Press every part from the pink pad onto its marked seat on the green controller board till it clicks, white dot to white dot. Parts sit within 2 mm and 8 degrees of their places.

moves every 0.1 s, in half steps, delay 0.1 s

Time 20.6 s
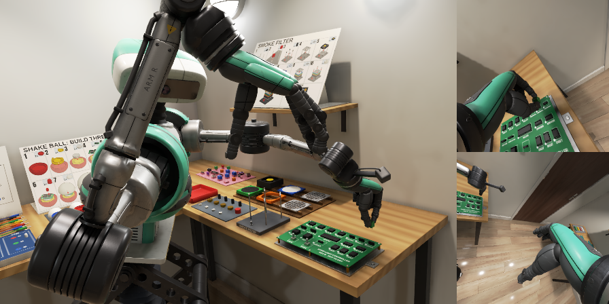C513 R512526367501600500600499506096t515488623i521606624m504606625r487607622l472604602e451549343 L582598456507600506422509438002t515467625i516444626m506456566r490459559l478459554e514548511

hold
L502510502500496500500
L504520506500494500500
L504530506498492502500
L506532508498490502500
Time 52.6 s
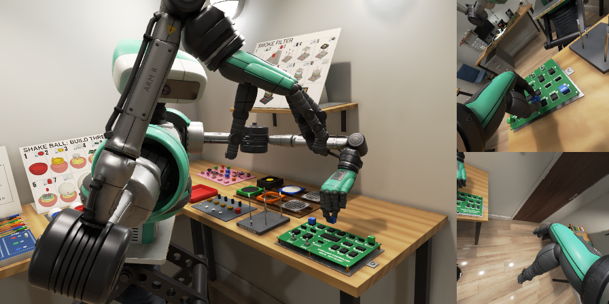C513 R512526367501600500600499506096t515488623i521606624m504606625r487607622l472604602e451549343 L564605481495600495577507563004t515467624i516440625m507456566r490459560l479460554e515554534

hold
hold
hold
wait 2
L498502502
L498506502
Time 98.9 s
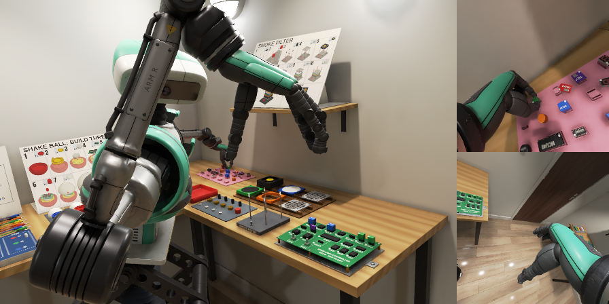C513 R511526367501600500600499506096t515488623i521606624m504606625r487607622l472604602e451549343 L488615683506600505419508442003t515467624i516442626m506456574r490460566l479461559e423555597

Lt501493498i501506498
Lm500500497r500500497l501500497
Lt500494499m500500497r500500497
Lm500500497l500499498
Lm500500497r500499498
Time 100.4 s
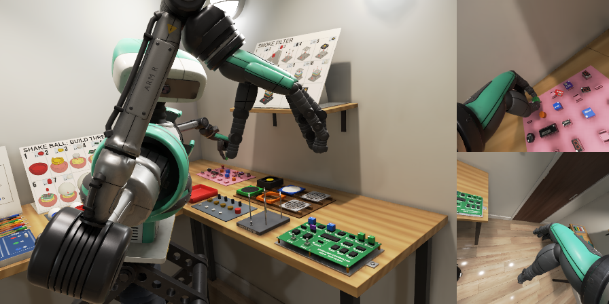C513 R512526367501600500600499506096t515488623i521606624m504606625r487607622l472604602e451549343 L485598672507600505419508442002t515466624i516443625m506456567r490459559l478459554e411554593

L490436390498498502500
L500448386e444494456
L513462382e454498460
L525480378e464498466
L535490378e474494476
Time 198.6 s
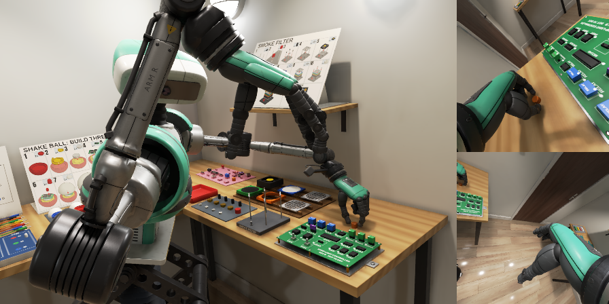C513 R511526367501600500600499506096t515488623i521606624m504606625r487607622l472604602e451549343 L585618496504600495438506578013t515473625i515433626m506457574r490460566l478461560e502563567

Lt500497500i500504500
Lt500494500i500507500
hold
Lt500495500i501507500
Lt500498499i501504499
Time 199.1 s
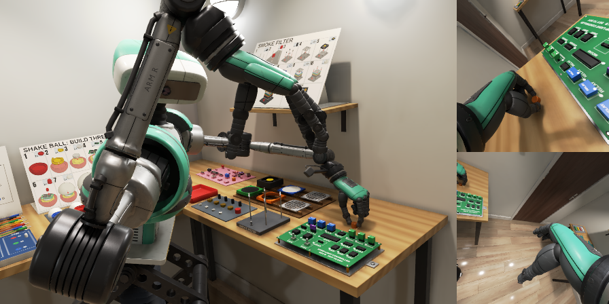C513 R511526367501600500600499506096t515488623i521606624m504606625r487607622l472604602e451549343 L585618496504600495438506578006t515469625i515438626m506457574r490460566l478461560e502563567

Lt500494498i501508497m500500498r500500498l501499498
Lm500500497r500500497
Lt501492498i501506498m500500497r500500497l501500497
Lm500500497r500500497l500500497
Lm500500497r500500497
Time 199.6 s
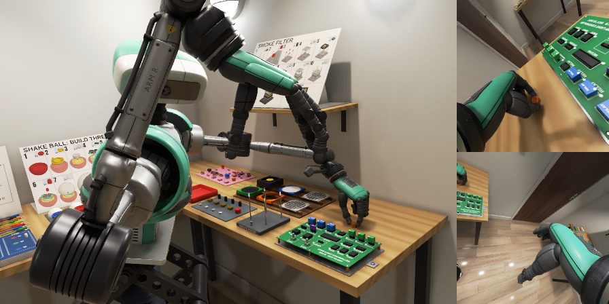C513 R511526367501600500600499506096t515488623i521606624m504606625r487607622l472604602e451549343 L585618496504600495438506578005t515469625i516440625m506456572r490460563l479461557e502563567

hold
Lm500500497r500499498l500499498
L500496500
L500490500
L500478500
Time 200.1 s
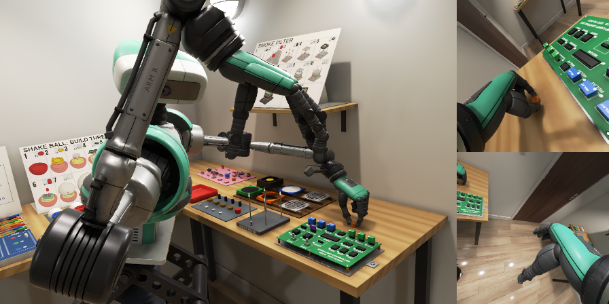C513 R512526367501600500600499506096t515488623i521606624m504606625r487607622l472604602e451549343 L585617496504600495438506578005t515469624i516440625m506456567r490459560l478460554e502563567

L498466500
L486450494502500502500
L470438486
L438444470e486470528
L406460456502498500500
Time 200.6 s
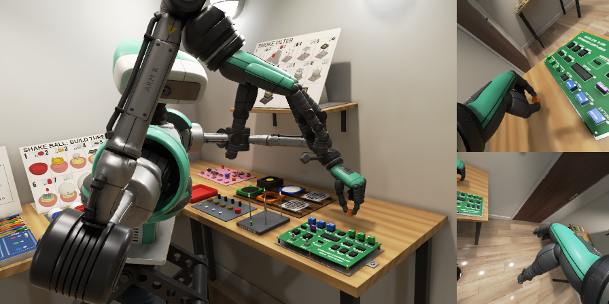C513 R512526367501600500600500506096t515488623i521606624m504606625r487607622l472604602e451549343 L581605493504600496438506578005t515469624i516440625m506456567r490459560l478460554e502559569

L388478450
L384490446502500502500
L384496444502500504500
L386500446e496496504
L398504452502500502500e502496498
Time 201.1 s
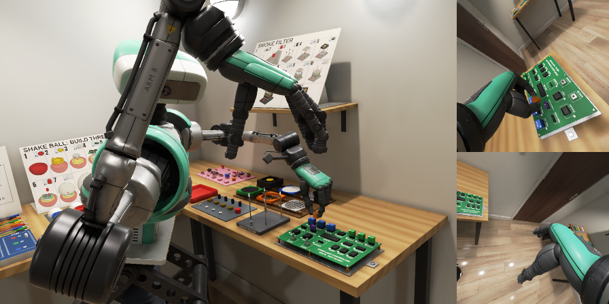C513 R511526367500600500600500506096t515488623i521606624m504606625r487607622l472604602e451549343 L550601479503600498437504578005t515469624i516440625m506456567r490459560l478460554e497556576

L418506462
L450514476
L480518490502500502500
L496512498
L500504500500500502500
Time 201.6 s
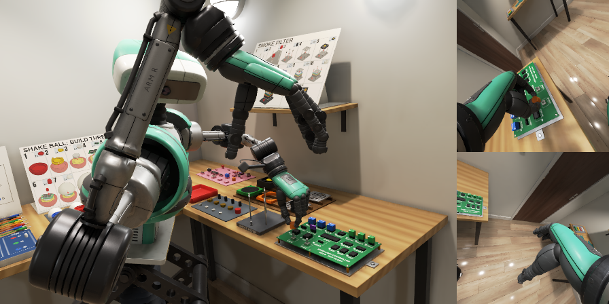C513 R511526367501600500600499506096t515488623i521606624m504606625r487607622l472604602e451549343 L535604473503600499437502577005t515469624i516440625m506456567r490459560l478460554e498557575

Lt502492498m500500499r500499499
hold
hold
hold
hold
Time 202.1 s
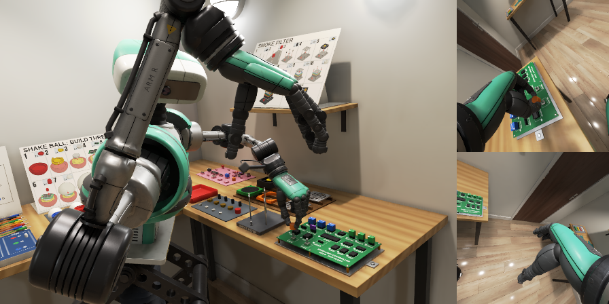C513 R511526367501600500600499506096t515488623i521606624m504606625r487607622l472604602e451549343 L535604473502600499437502577005t516468624i516440625m506456566r490458559l478460554e498557575

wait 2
L500506500500500498500
L500512500
L498514500
L500512500
L500510500
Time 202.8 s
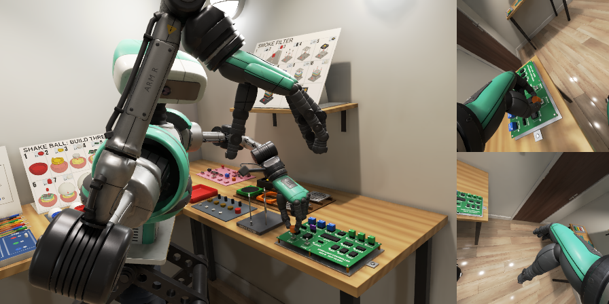C513 R511526367501600500600499506096t515488623i521606624m504606625r487607622l472604602e451549343 L535607473503600499437502577005t516468624i516440625m506456566r490458559l478460554e497558575

L500508498
L500508498
L500506500
L500506500
L500506500
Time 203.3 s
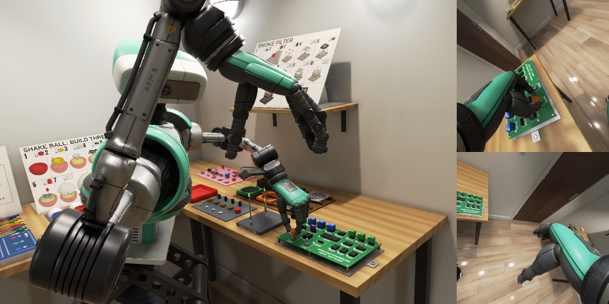C513 R511526367501600500600499506096t515488623i521606624m504606625r487607622l472604602e451549343 L535609473503600499437502577005t516468624i516440625m506456566r490458559l478460554e497559574

L500506500
L500504502
L500504502
hold
hold
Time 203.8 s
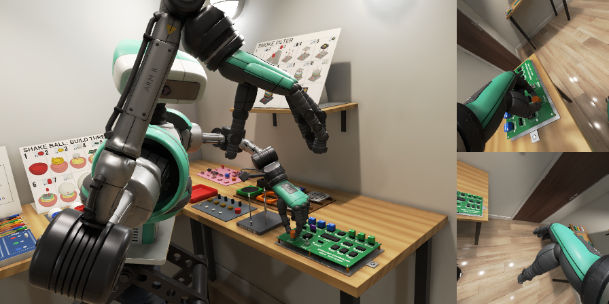C513 R511526367501600500600499506096t515488623i521606624m504606625r487607622l472604602e451549343 L535610473503600499437503577005t516468624i516440625m506456566r490458559l478460554e497560575

L500504500t501489497i501508498
L500506500t501480493i502518494
L498508502t503470488i505527488
L500510502t503468486i506529486m500499498r500499499l500499499
L500514502500500500500i506529486r500499498l500499498
L498516502m500499498
L498518502500500500500t503470487m500500498r499499498
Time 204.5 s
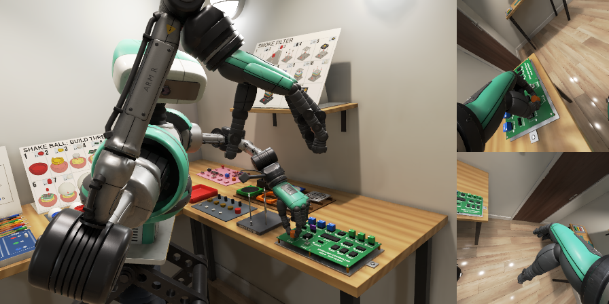C513 R511526367501600500600499506096t515488623i521606624m504606625r487607622l472604602e451549343 L535611473504600499437503577003t517466624i516441625m506455564r490457557l478459552e497561575

L500520502l500500499
L500520502
Lt502471487i506530485
hold
hold
L500508500t501485495i503516494
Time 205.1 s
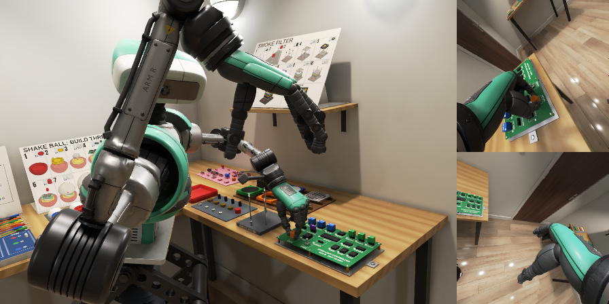C513 R511526367501600500600499506096t515488623i521606624m504606625r487607622l472604602e451549343 L535612473504600498437504578003t516466624i516441625m506455563r489457556l478459551e496561575

L502500500t501500500i500499500
L502500500t500501500
Lt500501500i500498500
L500500500t499501500i499498500
Lt499502500i499498500
Lt499504500i499496500m500501504r500502503l501501503
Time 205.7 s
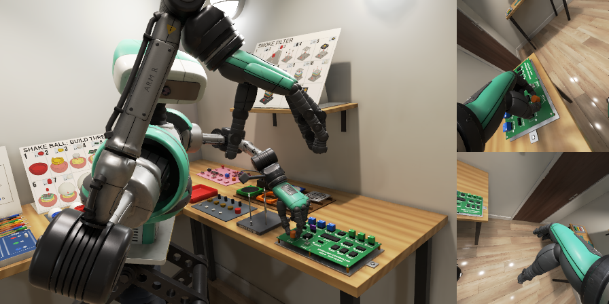C513 R511526367501600500600499506096t515488623i521606624m504606625r487607622l472604602e451549343 L535611473503600499437503577008t517470624i515438625m506455563r489457556l478459551e497561575

Lt499503500r500501503
Lm500501508r500502506l501502504
Lt499500500r500501504l500501505
L500494500m500499504r500500504l500501504
L500488500m500500502r500500502l500500503
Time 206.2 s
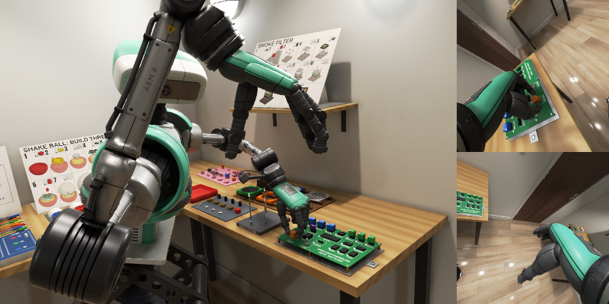C513 R511526367501600500600499506096t515488623i521606624m504606625r487607622l472604602e451549343 L535611473503600499437503577012t515472624i515434626m506457571r490459562l478461557e497561575

L500478500m500500502r500500502
L500466500m500500502r500500502l501500501e504478500
L500458500m500500502
L498456500r500501501
L498466500
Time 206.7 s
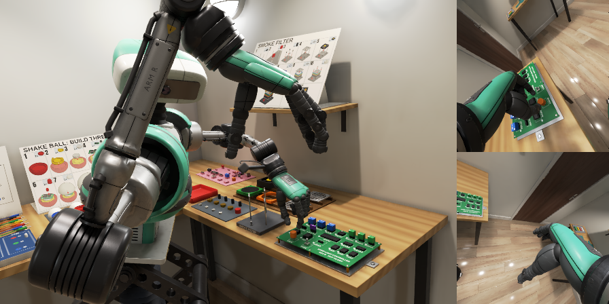C513 R511526367501600500600499506096t515488623i521606624m504606625r487607622l472604602e451549343 L535603473503600499437503577012t515472624i515434626m506457574r490459565l479461559e497557575

L500476500
L500486500
hold
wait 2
Lt500501500i500498500
Lt499509502i499488502
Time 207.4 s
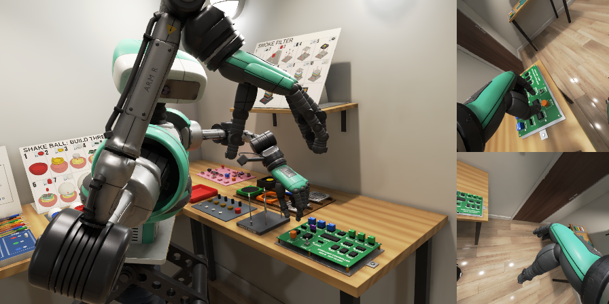C513 R511526367501600500600499506096t515488623i521606624m504606625r487607622l472604602e451549343 L535598473503600499437503577012t515472624i515434626m506457574r490460566l479461559e498554575

Lt499523502i499475501
Lt500533499i500468498
Lt501529496i501474496
L500500500t501518497
hold
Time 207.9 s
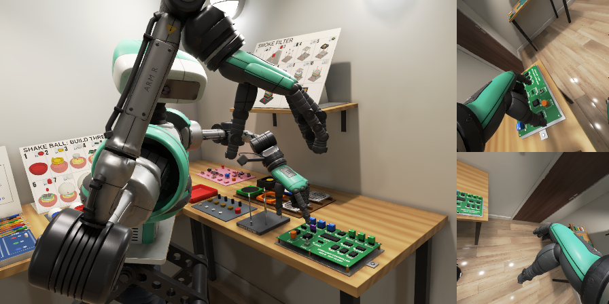C513 R511526367501600500600499506096t515488623i521606624m504606625r487607622l472604602e451549343 L535598473503600499437503577068t515510623i515396624m506457574r490460566l479461559e498555575

hold
hold
L510500514500492500500t500493502i500508502
L522498530500482502500t500487502i500514502
L542496552500468502500t500485500i500516496
L558494572500456500500t500489497i500512492
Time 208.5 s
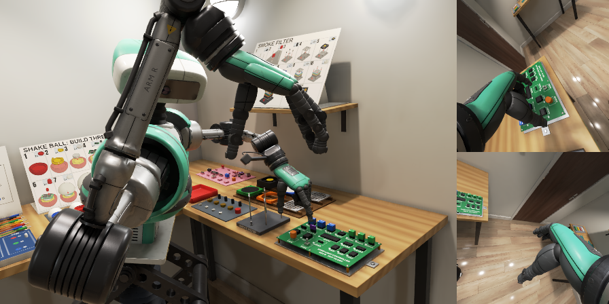C513 R511526367501600500600499506096t515488623i521606624m504606625r487607622l472604602e451549343 L541598479503600499427503568051t515500625i515410624m506457574r490460566l479461559e495554577

L564494588500450500500t499492492i500511485
L562494598498446502500t500490485i501511487e470488530
L552494606498446502500t501491486i502510492e466486530
L542494610500448500500t501489490i501510497e462490530
L524492614502450500500t501489496i501506499e452488536
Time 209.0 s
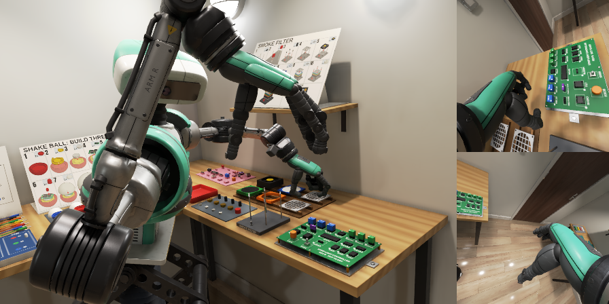C513 R512526367501600500600499506096t515488623i521606624m504606625r487607622l472604602e451549343 L556597506502600499403502525026t516483608i517428608m506457574r490460566l479461559e486552586

L503494618500450502500t500493499i500501499
L481496620500452502500t500498499i501505499m500500499r500500499l500500499
L463496622502454500500t500503500i500502501m500499500r500500501l500500501
L449496620502456500500t501499500i500501501r500500501l500500501
L441498618500456502500t500497499i500503499r501500500l501500500
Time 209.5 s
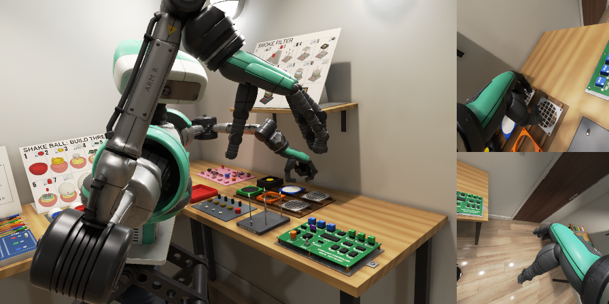C513 R512526367501600500600499506096t515488623i521606624m504606625r487607622l472604602e451549343 L550595539502600499402502480019t517478607i517432608m506456574r490460566l479461560e465549597

L438498616500456502500t501490497i502509496m500500497r500500497l501500498
L434498616502458502500t500499500i500499500m500501500r500499500l501500500
L428500614502458504500t500501501r500500501l500500501
L426502612500456504500m500500502
L424502610500454502500e402482490
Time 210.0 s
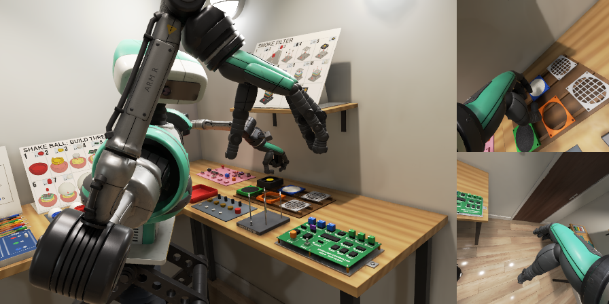C513 R511526367501600500600499506096t515488623i521606624m504606625r487607622l472604602e451549343 L532595571501600500418501442014t517474606i517433607m506457574r490460566l479461560e437543600

L420504610500452502500e408486482
L418504608502450502500e416486478
L418506606502450502500e426486474
L418504606502448502500e432488474
L414506604500446502500e442490474
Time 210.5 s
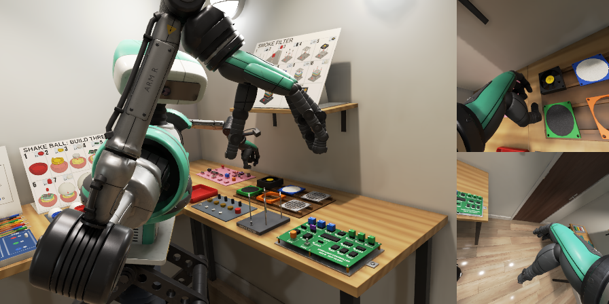C513 R511526367501600500600500506096t515488623i521606624m504606625r487607622l472604602e451549343 L512596598501600500449501414015t517474606i517432607m506456574r490460566l479461560e417540596

L414506600500446500500e450490474
L412506598502446502500e462490478
L410506596502448502500e466494478
L410504594502450500500e472494480
L410504592502450502500e476494484
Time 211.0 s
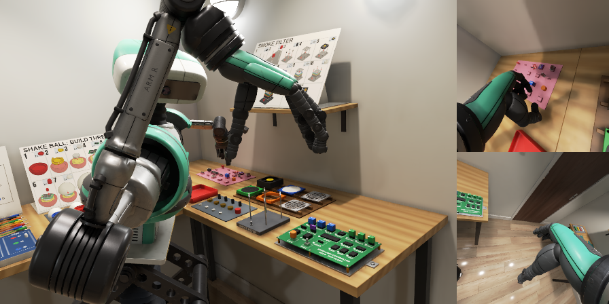C513 R512526367501600500600499506096t515488623i521606624m504606625r487607622l472604602e451549343 L486598628500600501502501400015t517474606i517432607m506456575r490460566l479461560e402537588

L410502592502452502500e486498490
L418506598502456502500
L426510602502460500500
L434518604502464500500
L440522606502468502500
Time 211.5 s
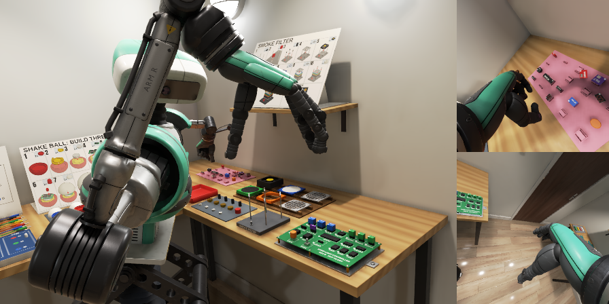C513 R511526367501600500600499506096t515488623i521606624m504606625r487607622l472604602e451549343 L465600653500600501539501408015t517474606i517432607m506456575r490460566l479461560e401537587

L446526606502474502500e538516526
L452530598502480500500e540520526
L470544566502488500500e538514522
L488556534502494502500e530514516
L500548512
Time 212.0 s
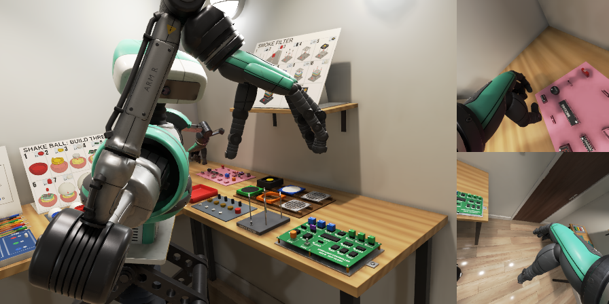C513 R511526367501600500600499506096t515488623i521606624m504606625r487607622l472604602e451549343 L453612677498600501557502418015t517474606i517432607m506456575r490460566l479461560e412541594

L502532504
L500516500
hold
L502500498
hold
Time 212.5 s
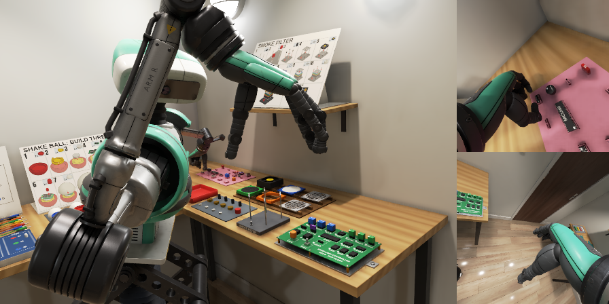C513 R511526367501600500600499506096t515488623i521606624m504606625r487607622l472604602e451549343 L453616677498600502557502418015t517474606i517432607m506456575r490460566l479461560e414542594

hold
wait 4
L500504502502500500500
L500510506504500500500
L500510504
L500506500
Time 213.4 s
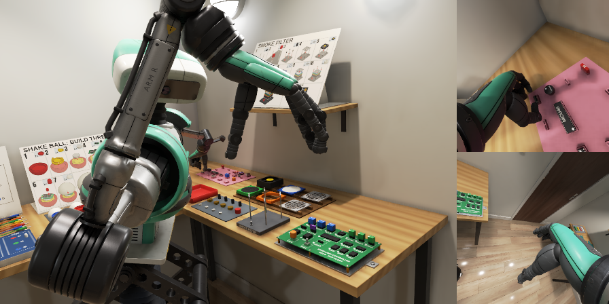C513 R511526367501600500600499506096t515488623i521606624m504606625r487607622l472604602e451549343 L453617678498600503557504418015t517474606i517432607m506456575r490460566l479461560e414542594

L500508500
L500510500
L500508500
L500504500
hold
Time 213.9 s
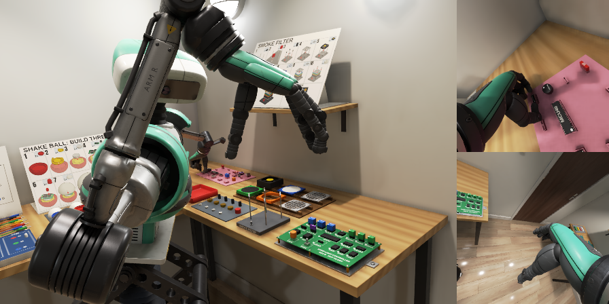C513 R511526367501600500600499506096t515488623i521606624m504606625r487607622l472604602e451549343 L453620678498600503556504418015t517474606i517432607m506456575r490460566l479461560e415542595

hold
Lt500497500i500503500
Lt500495500i500505500
hold
Li501505500
Lt501498500i501505500
Li501505500
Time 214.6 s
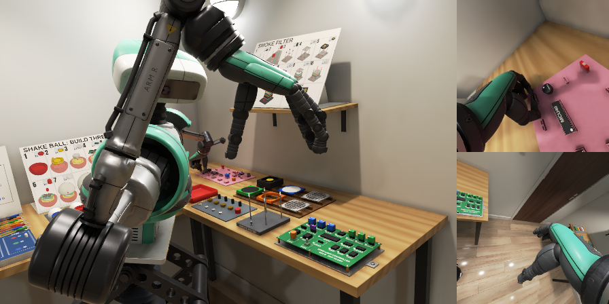C513 R511526367501600500600499506096t515488623i521606624m504606625r487607622l472604602e451549343 L453620678498600503557504418008t517470606i518437608m506456575r490460566l479461560e415542595

Lt500501499i500501499
Lt500498498i500502498m500500498r500500498l500500498
Lt500497498i500503498m500500497r500500497
Lt500496499m500500497r500500497l501500497
Li501505499m500500497r500500497
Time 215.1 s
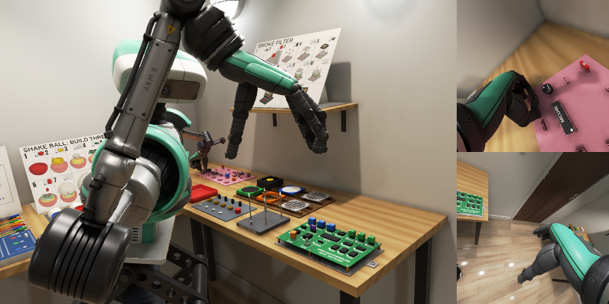C513 R511526367501600500600499506096t515488623i521606624m504606625r487607622l472604602e451549343 L453620678498600503557504418007t518469606i518439608m507456572r490460564l479461558e415542595

Li501505498m500500497r500500497l501499497
Lm500500497r500500497
hold
Lm500500497r500499498l500500498
hold
